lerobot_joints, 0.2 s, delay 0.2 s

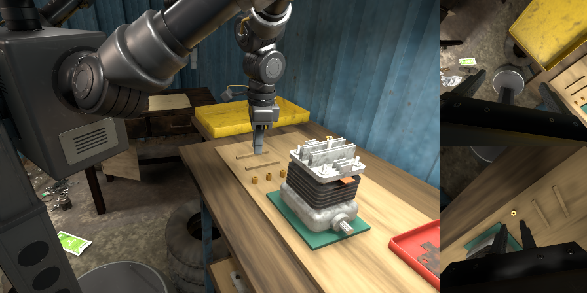R joints -25 131 15 136 -53 14 29, 357 -408 972, 0 0 -100, 81 59 0, 26. L joints 127 0 -114 76 -77 42 163, 551 49 1102, 0 0 -100, 0 -100 0, 110. Torso joints 683. Camera -173 -690 1297, 70 53 -48, 61 -79 0
{"right_j1.pos": -25.0, "right_j2.pos": 130.8, "right_j3.pos": 14.9, "right_j4.pos": 136.1, "right_j5.pos": -52.6, "right_j6.pos": 14.1, "right_j7.pos": 29.3, "right_grip.pos": 23, "left_j1.pos": 127.1, "left_j2.pos": 0.0, "left_j3.pos": -113.9, "left_j4.pos": 75.9, "left_j5.pos": -77.2, "left_j6.pos": 41.6, "left_j7.pos": 162.7, "left_grip.pos": 100, "t1.pos": 682.7}

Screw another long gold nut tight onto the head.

{"right_j1.pos": -37.8, "right_j2.pos": 128.7, "right_j3.pos": 15.5, "right_j4.pos": 135.3, "right_j5.pos": -49.2, "right_j6.pos": 2.5, "right_j7.pos": -11.1, "right_grip.pos": 23, "left_j1.pos": 127.2, "left_j2.pos": 0.1, "left_j3.pos": -113.8, "left_j4.pos": 76.1, "left_j5.pos": -77.2, "left_j6.pos": 41.6, "left_j7.pos": 162.8, "left_grip.pos": 100, "t1.pos": 682.8}
